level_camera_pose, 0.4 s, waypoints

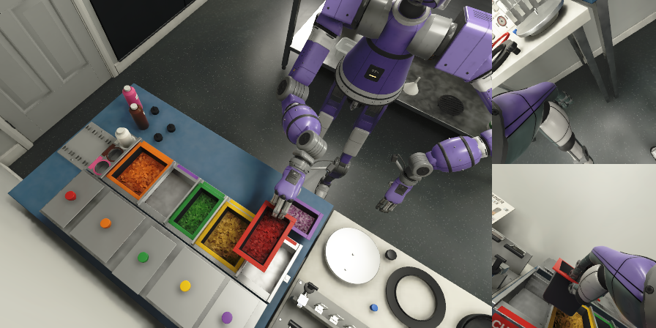R 128 839 261, -29 83 -48, -44 -56 -70, 0, tips 17 47 120, 24 57 124, 6 57 124, -10 43 56. L 625 1144 435, 12 97 22, 47 -25 85, 96, tips 15 12 123, 21 -106 124, 4 -106 125, -13 -107 122. Base. Camera 1894, 3 89 45, 100 -3 0
R532710315471583452456444430000t500500500i500500500m500500500r500500500 L656786359512597522547475585096t500500500i500500500m500500500r500500500 B500500500

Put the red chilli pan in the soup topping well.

R537720302471582451457443431000t506540469i495473484m498473481
